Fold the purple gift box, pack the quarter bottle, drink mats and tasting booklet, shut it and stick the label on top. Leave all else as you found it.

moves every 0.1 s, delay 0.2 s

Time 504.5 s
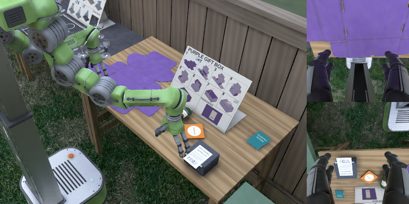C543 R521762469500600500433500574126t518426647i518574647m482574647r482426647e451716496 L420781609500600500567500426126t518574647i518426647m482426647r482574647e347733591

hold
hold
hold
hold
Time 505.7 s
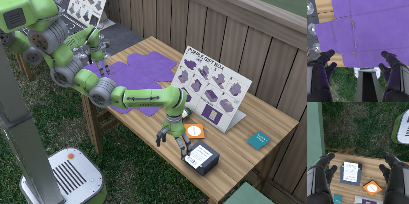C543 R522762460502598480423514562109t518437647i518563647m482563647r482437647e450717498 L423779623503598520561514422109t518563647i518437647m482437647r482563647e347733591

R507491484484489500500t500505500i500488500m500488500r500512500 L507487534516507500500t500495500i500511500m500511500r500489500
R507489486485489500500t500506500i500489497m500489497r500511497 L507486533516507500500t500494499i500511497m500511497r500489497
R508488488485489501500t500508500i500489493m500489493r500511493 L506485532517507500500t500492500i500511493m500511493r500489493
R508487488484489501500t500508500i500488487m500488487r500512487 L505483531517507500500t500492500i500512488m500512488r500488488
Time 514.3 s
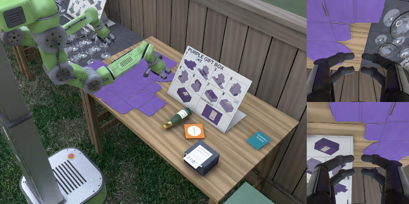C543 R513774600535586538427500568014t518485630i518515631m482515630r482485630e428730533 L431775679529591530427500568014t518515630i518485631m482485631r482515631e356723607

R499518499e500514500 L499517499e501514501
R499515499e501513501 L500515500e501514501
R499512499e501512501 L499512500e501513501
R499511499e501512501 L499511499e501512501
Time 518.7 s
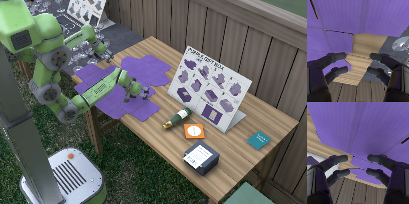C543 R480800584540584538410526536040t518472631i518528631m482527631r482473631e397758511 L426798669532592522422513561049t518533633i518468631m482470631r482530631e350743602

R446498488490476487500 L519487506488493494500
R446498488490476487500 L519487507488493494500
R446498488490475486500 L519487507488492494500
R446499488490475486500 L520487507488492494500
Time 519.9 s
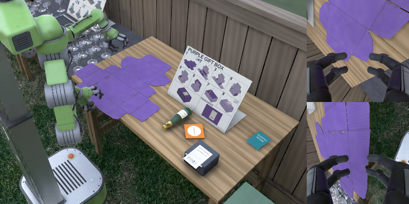C543 R423799571544576547448564444039t518473630i518528631m482527631r482473631e415745467 L450785677551586493417552520046t518531631i518469631m482469631r482531631e366730623

hold
R500500500
hold
hold
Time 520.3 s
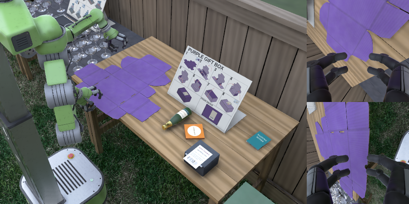C543 R422798571544576547448564444039t518473630i518528631m482527631r482473631e415745467 L449785677551585493417552520046t518531631i518469631m482469631r482531631e366730623

R499500499
hold
hold
R500514500499500501500
R500527500
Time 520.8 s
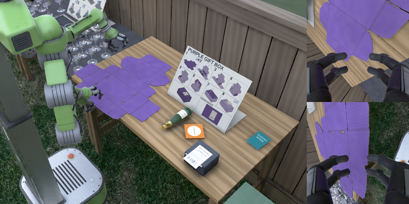C543 R422799571544577547448564444039t518473630i518528631m482527631r482473631e415745467 L449785677551585493417552520046t518531631i518469631m482469631r482531631e366730623

R500532500498500501500
R501531500498500502500
R505520505
R510508510
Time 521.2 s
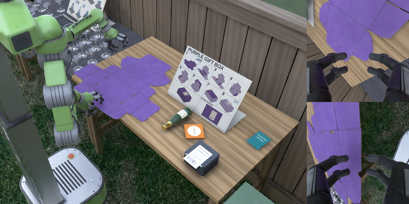C543 R423810571543578545447562442039t518473630i518528631m482527631r482473631e413747468 L449785677551585493417552520046t518531631i518469631m482469631r482531631e366730623

R513501514
R513497515 L499501500
R509486510501500499500 L500512500
R504474504502500498500 L500524499
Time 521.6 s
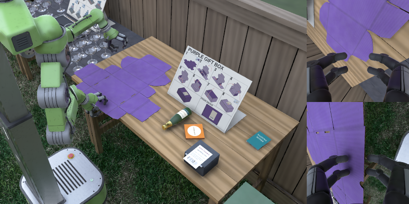C543 R427814576542579545446561442039t518473630i518528631m482527631r482473631e404750471 L449785677551585493417552520046t518531631i518469631m482469631r482531631e366730623

R502468501502500498500 L501529498
R502467501502500498500 L501527498
R501467502502500497500 L500516499
R501467502502500497500 L499505500
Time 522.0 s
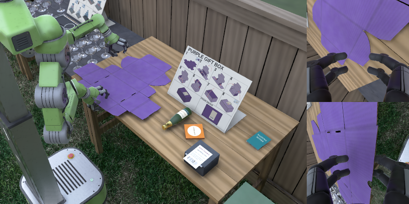C543 R430803578543577547448564443039t518473630i518528631m482527631r482473631e401750472 L450795676551586492417552520046t518531631i518469631m482469631r482531631e367733624

R503468503
R504468504
R504468505
R504470505m500499500 L500501499
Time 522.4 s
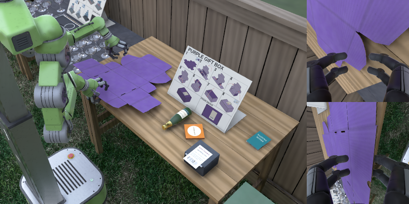C543 R431789579545575549450566445039t518473630i518528631m482527631r482473631e402749472 L450798677551585493417552520046t518531631i518469631m482469631r482531631e367734624

R502481503 L501510499
L502519499
R500499500 L506518497
R500500500501500500500 L511510496
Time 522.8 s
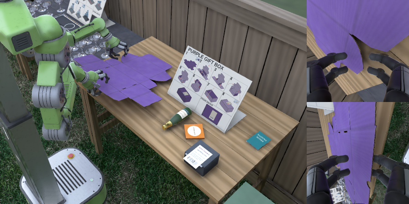C543 R432779581545575548450566445039t518473630i518528631m482527631r482473631e400749476 L450801676551585493417552520046t518531631i518469631m482469631r482531631e367735624

L514504495
Rm500499499 L516500495
L517499495
R498503498 L516499496
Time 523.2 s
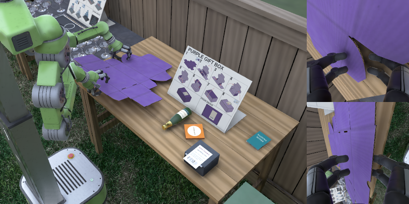C543 R432779581545574549450567445039t518473630i518528631m482527631r482473631e400749475 L455805675551585493417552520046t518531631i518469631m482469631r482531631e370735625

R496521496 L509499497
R494541494
R493547493499500500500 L499499499
R493545494499500501500
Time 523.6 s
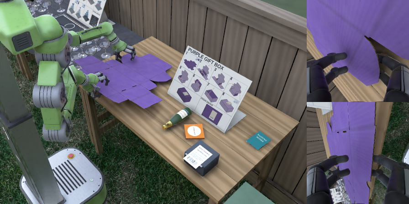C543 R432785580545575549449567445039t518473630i518528631m482527630r482473631e400749474 L461805674551586493417552520046t518531631i518469631m482469631r482531631e375733626

R494541495498500502500m500501500
R495539495497500503500i500499499
R494535493497500503500
R491528491497500503500
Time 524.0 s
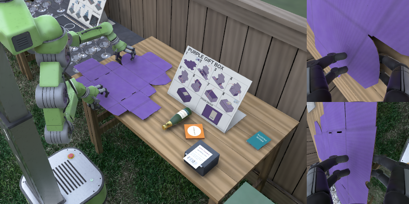C543 R429805578544576547448564444039t518473630i518528631m482527630r482473631e403750472 L461805674551585493417552520046t518531631i518469631m482469631r482531631e375733626

R485514485497500503500
R483499482497500504500
R490479488493500507500
R500464501488500511500
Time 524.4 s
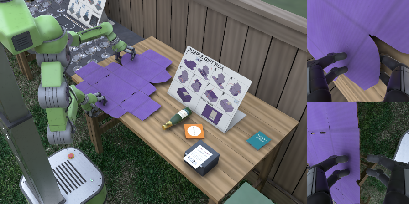C543 R425814573541580543445560441038t518473630i518527630m482527630r482472631e405750471 L461805674551585493417552520046t518531631i518469631m482469631r482531631e375733626

R515469519486500513500
R528483532486500514500e474527574 Le501499500
R536491539486500513500
R538494540487500513500
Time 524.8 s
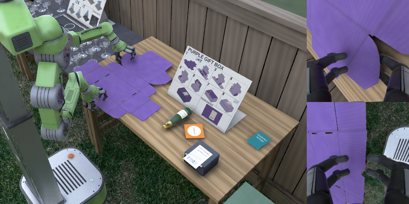C543 R427804576528592529437540433038t518473630i518527630m482527630r482473631e398751478 L461805674551585493417552520046t518531631i518469631m482469631r482531631e375733626

R537496537487500513500
R533500532487500512500
R523510522489500509500
R512521511492500507500
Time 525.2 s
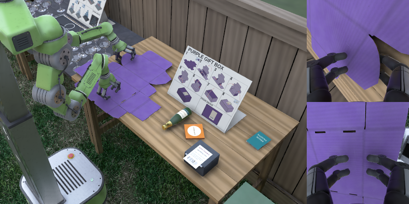C543 R442803592509599510432513428038t518473630i518527630m482527630r482473631e401757514 L461805674551585493417552520046t518531631i518469631m482469631r482531631e375733626

R504523503496500504500
R500517500
R499514498
R499514498m500500501
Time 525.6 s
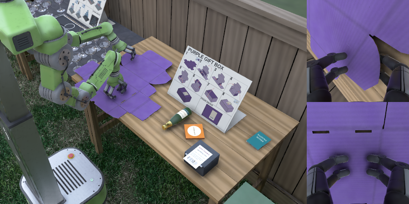C543 R447811597499600500432499427038t518473630i518527630m482527630r482473630e410756529 L461805674551585493417552520047t518532631i518469631m482469631r482531631e375733626

R498514498
R498514497i500500502m500500502
Rt500502501i500497501m500497501r500503501
Rt500504500i500494500m500494500r500506499 Lt501498499
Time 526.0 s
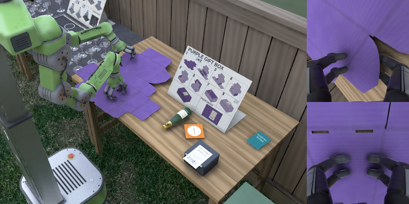C543 R447811597501600501432501427038t518474629i518527628m482528628r482474629e410756530 L461805674552585493417552521047t518532631i518469631m482469631r482531631e375733626

Rt500504500i500492500m500492500r500507499 L501500499
R498513494 L503499497500501500500 B500500503
R500512491499501501500i500497501m500497501r500502501 L507498494500502500500t500499500 B500500507
R501512488499503501500t500500502i500500502m500499502r500499502 L511499491500502500500 B500500511
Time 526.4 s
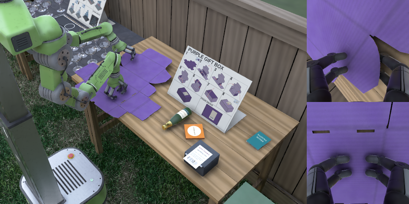C543 R447812597501600501432501427031t518476628i518523627m482524627r482479627e410756530 L461805674552585493417552521046t519531631i518469631m482469631r482531631e375733626

R503512486499504501500t500499502i500502502m500501502r500497502 L514499488500503500500 B500500514
R504512484499504501500t500498503i500503503m500502503r500496503 L517499486500504500500 B500500518
R505512482499504501500 L519499485500504500500 B500500520
R505512482499504501500i500504503m500503503r500495503 L519499485500504500500t499498500 B500500520
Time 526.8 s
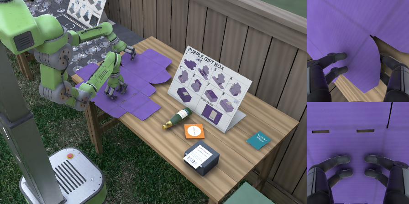C543 R447812597500600501432501427029t518477627i518521627m482522627r482480627e410757530 L461805674552585492417552521047t519532631i518469631m482469631r482531631e375732627

R505512483499504501500t500497503 L517499485500503500500 B500500519
R504512484499504500500 L516499486500503500500 B500500517
R503512486499503500500 L513499489500503500500 B500500515
R501512489499502501500i500505503m500504503r500495503 L510499492 B500500511
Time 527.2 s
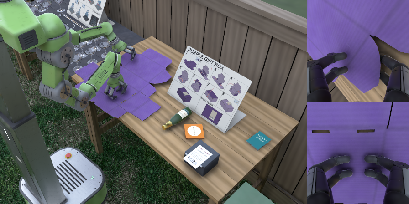C543 R447812597500600501432501426029t518477627i518521627m482522627r482479627e410757530 L461805674552585493417552521046t518531632i518469631m482469631r482531631e375731627

R499512493499502501500 L505499496 B500500506
R498512495 L502499499
Rr500494503
Lt500499500
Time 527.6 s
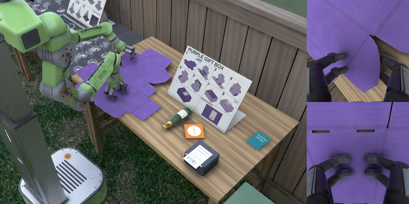C543 R447812597501600501432501427029t518477627i518521627m482522627r482479627e409757530 L461805674552585493417552520046t518531632i518469631m482469631r482531631e375730628

hold
hold
R500503499500500500500 L500500500
R499506498
R498509497499501501500i500504503
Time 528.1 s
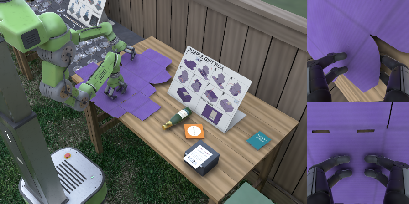C543 R447812597501600501432501427029t518477628i518522627m482522627r482478628e409757530 L461805674552585493417552520046t518531632i518469631m482469631r482531631e375730628

R496512496
hold
R497512496
R497512496 Lt501499499
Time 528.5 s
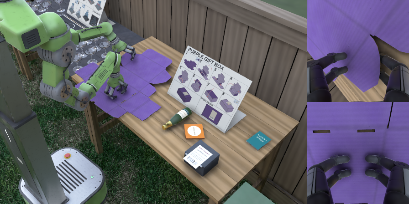C543 R447812598501600501432501427032t518475628i518523628m482524628r482476628e410757530 L461805674552585493417552520046t518531632i518469631m482469631r482531631e375730628

hold
L500499499500501500500
R497511496 L499493499503507497500
R497511496499501501500 L497486498506513494500
R497510496 L496483498507515493500
L497483499507516493500
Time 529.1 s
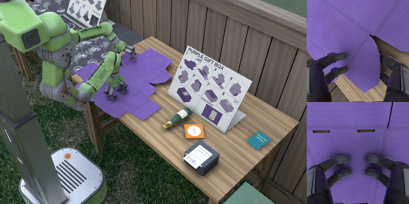C543 R447812598501600501432501427032t518475628i518523628m482524628r482476628e410757530 L461804674553584492419553525046t519531632i518469631m482469631r482531631e374730628

R497510496500501500500 L497483499508516493500
L496483498508516493500t499499499
L495485496509516494500
L494487495510515495500t499498499
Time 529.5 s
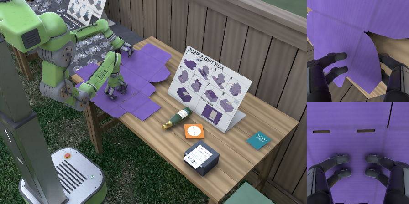C543 R447812598501600501432501427032t518475628i518523628m482524628r482476628e409757530 L460797673560579489433557548047t519532632i518469631m482469631r482531631e369733626

L494488495510515496500
R497510496500501500500 L494488495510515496500
L494488496511515496500
L493489495511515496500
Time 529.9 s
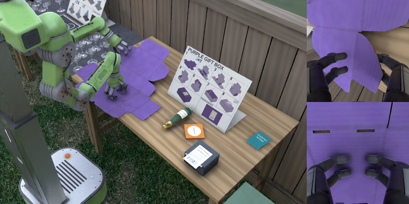C543 R447812598501600501432502427032t518475628i518523628m482524628r482476628e409757530 L457792671563576486451553570047t518532632i518469631m482469631r482531631e366735624

R497510496500501500500 L494488495510515495500
L494488495510515495500t500499500i500501500m500501500
L493487495511515496500t500498499i500505499m500505499r500495499
R497510496500500500500 L493487494511515496500t500497499i500507498m500507498r500493498
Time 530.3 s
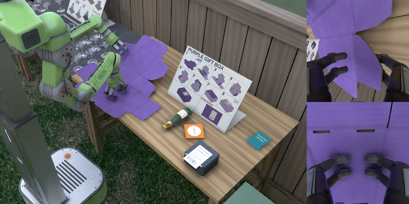C543 R447812598502600502432503427032t518475629i518523628m482523628r482476628e409757529 L455787669565574484472542586046t518531632i518469631m482469631r482532631e363737622

L493489494511515498500
R497510496500501500500 L491491493511515500500t500496498i500505499m500505499r500493498
L491491493512515501500r500495499
L491491492512515501500i500501500m500500501r500497499
